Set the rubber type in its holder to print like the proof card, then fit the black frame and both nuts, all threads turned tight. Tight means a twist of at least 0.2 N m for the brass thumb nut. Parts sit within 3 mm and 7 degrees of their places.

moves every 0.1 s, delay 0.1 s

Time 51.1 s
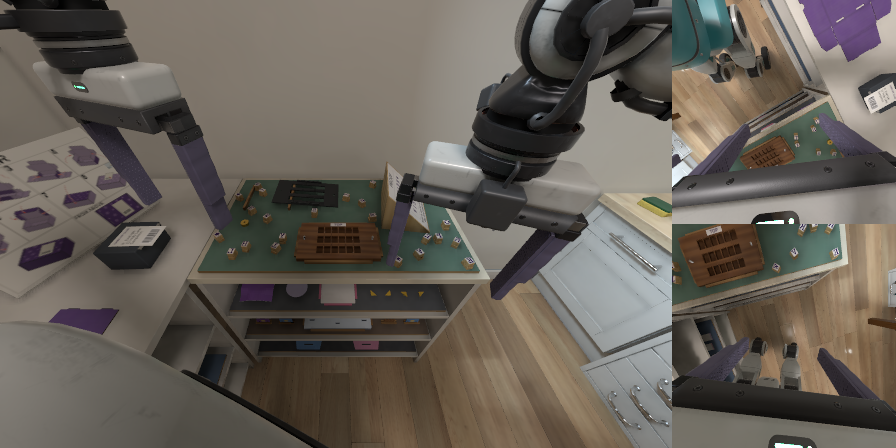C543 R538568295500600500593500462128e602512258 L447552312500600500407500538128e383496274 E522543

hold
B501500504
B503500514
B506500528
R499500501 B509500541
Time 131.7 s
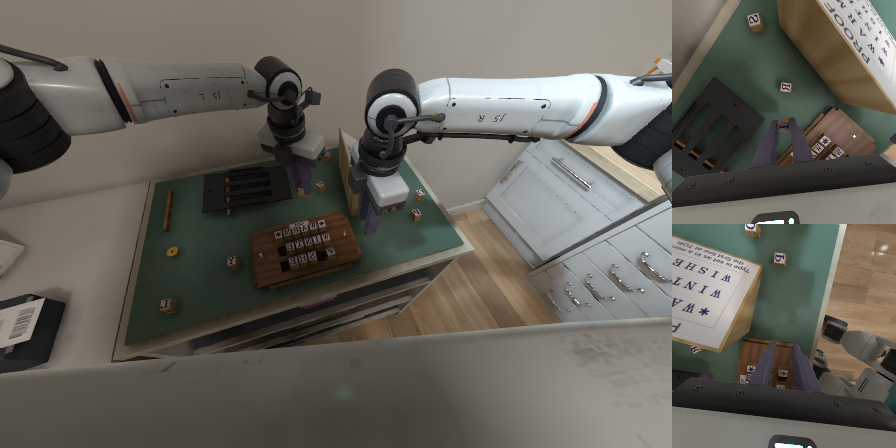C555 R522603320500600500530500404029e592532303 L480610347503600507588501453020e423527297 E495556

R565500529 L520501436499536500500e487492495
R565502528 L520501437499536500500e493493497
R561506527 L517502443499533500500e498497499
R552511524 L515503453499527499500e500499500
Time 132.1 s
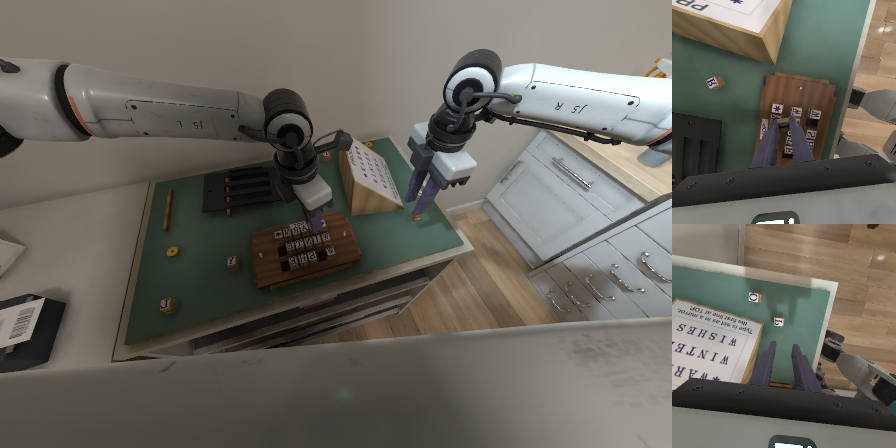C555 R550604333500600500529500404029e611533292 L489610320505600504551501414020e416524295 E495556

R535514516 L510505469499518499500
R519514508 L506506484499509500500
R507509503 L502504493499504500500
hold
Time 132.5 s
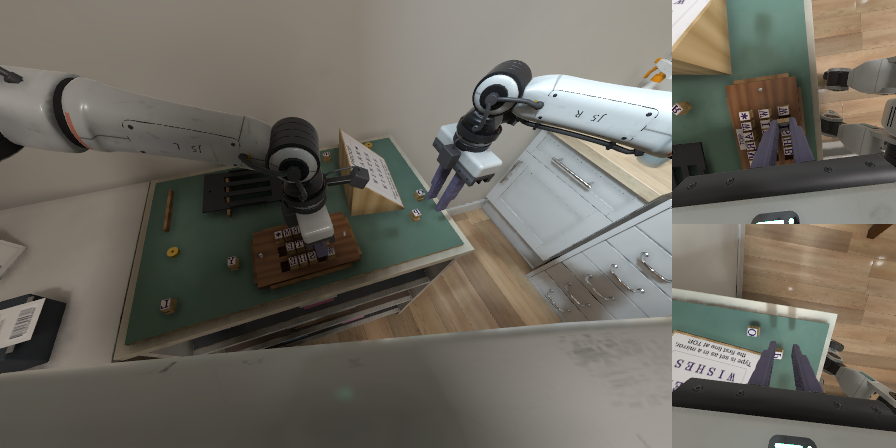C555 R564609339500600500530500404029e617535286 L493612308506600502530500405020e417524295 E495556

L500500500
hold
R500500500
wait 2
L500505500
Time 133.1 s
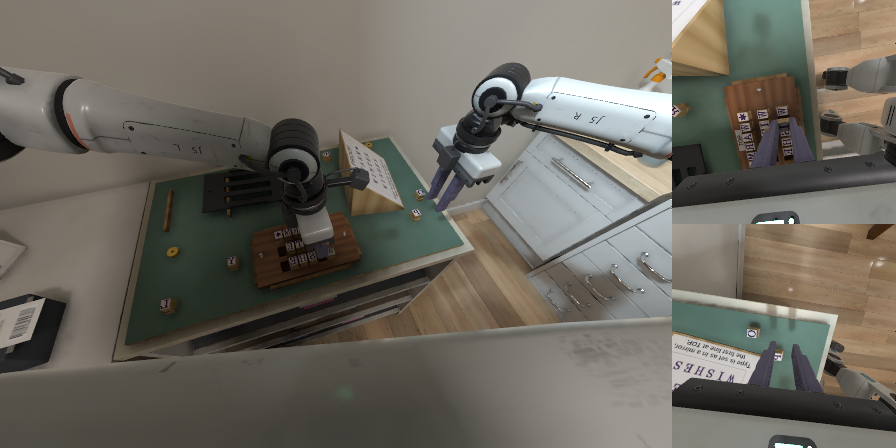C555 R564610339500600500530500404029e617535286 L493612308506600502529500404020e417524295 E495556

L500510500
L500515501
L500517501
L500513500
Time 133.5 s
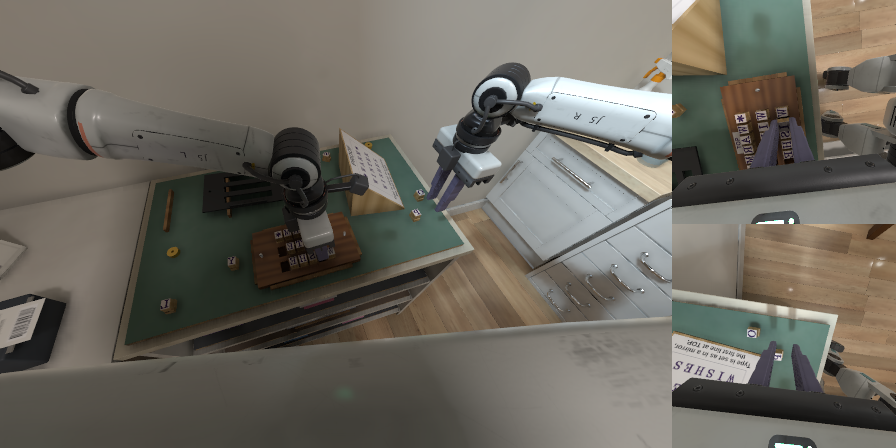C555 R564610339500600500530500404029e617535286 L493616308506600502529500404020e418526296 E495556

L500507500500500500510
L500503500500500500509
hold
hold
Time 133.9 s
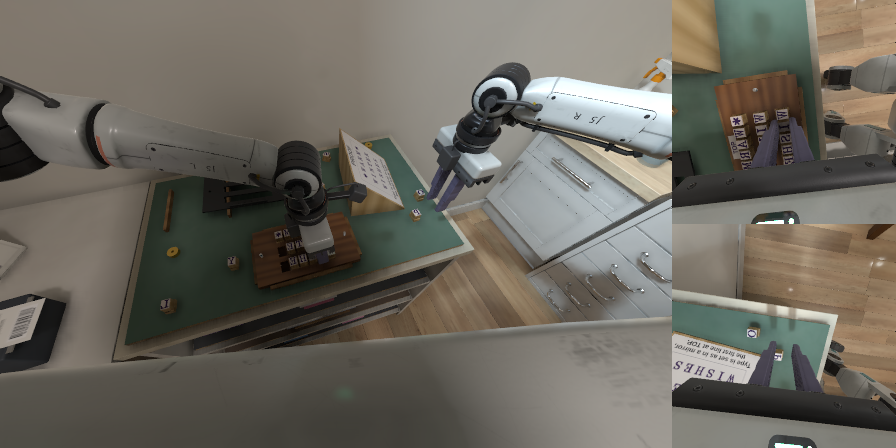C555 R564610339500600500530500404029e617535286 L493620308506600502529500404020e418529296 E495556

L500499500
L499493499
L497486498
L488474493
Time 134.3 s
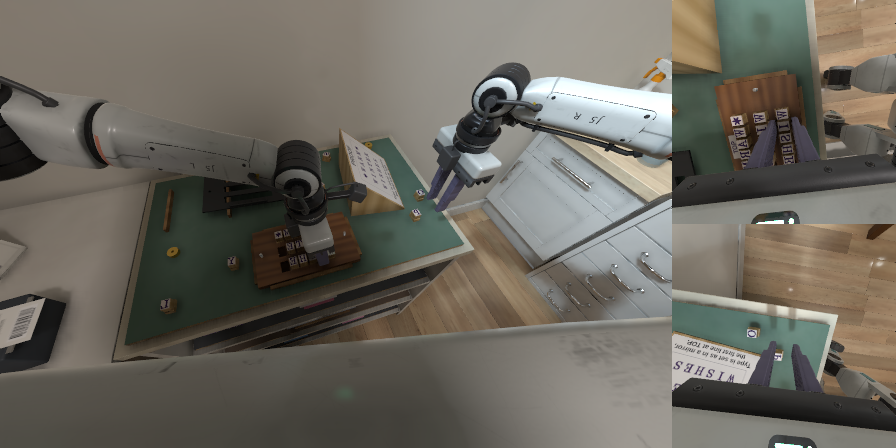C555 R564610339500600500530500404029e617535286 L493619308506600502529500404029e418528296 E495556

L475465486
L459468477500500501500
L447477472
L440489473499500502500e447491462
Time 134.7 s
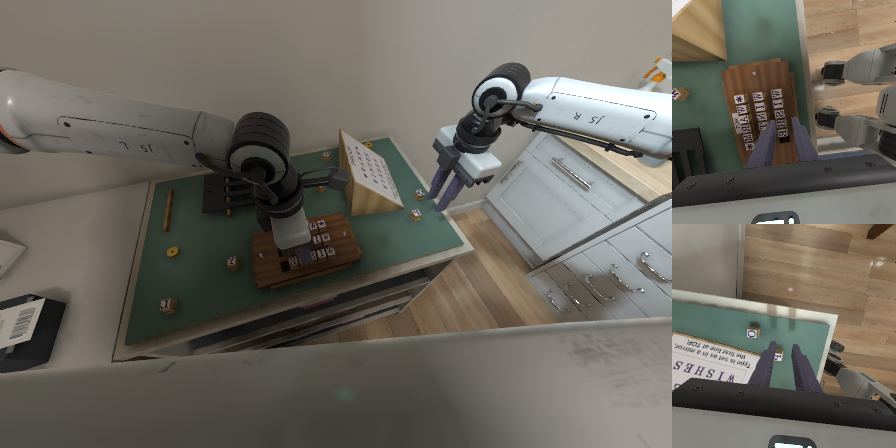C555 R564610339500600500530500404029e617535286 L482606302506600502529501404029e406520290 E495556

L436497475e448497454
L435500479498500502500
L433501483
L432501487499500503500
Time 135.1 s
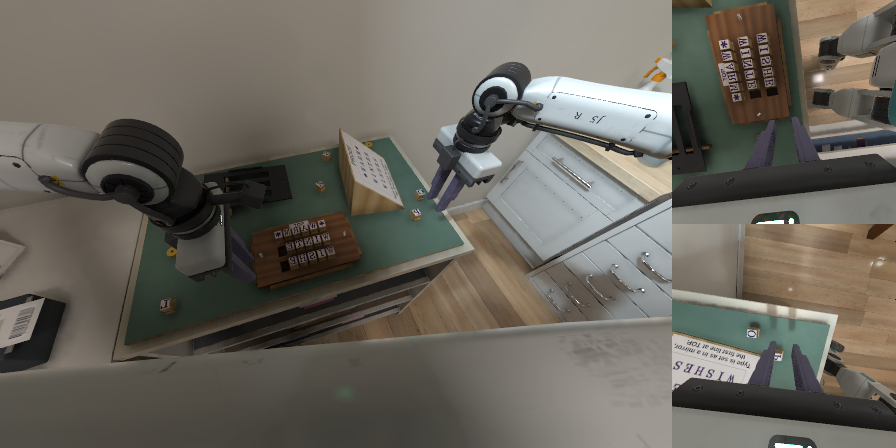C555 R564609339500600500530500404029e617535286 L455603292505600502529500404029e381519269 E495556

L432501491
L431501496499500503500
L431502500
L437507503499500503500
